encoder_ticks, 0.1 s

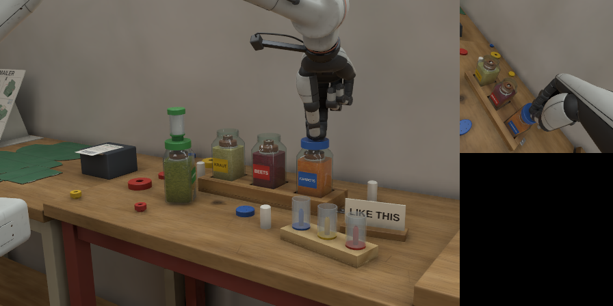R joints 63 42 69 28 67 -105, 520 -564 169, 10 -1 -100, 99 4 10, 0, tips 21 62 174, 30 73 178, 8 69 176, -14 58 82, -30 58 75. Torso joints 518. Base. Camera -568 -696 393, 93 27 -24, 27 -96 -3
2760,2528,2830,2363,2816,850,0,21,62,174,30,73,178,8,69,176,-14,58,82,-30,58,75,518,0,0,2048

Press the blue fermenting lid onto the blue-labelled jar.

2757,2544,2846,2381,2788,835,1,27,103,152,28,50,167,7,52,165,-15,60,80,-30,59,73,516,0,0,2048
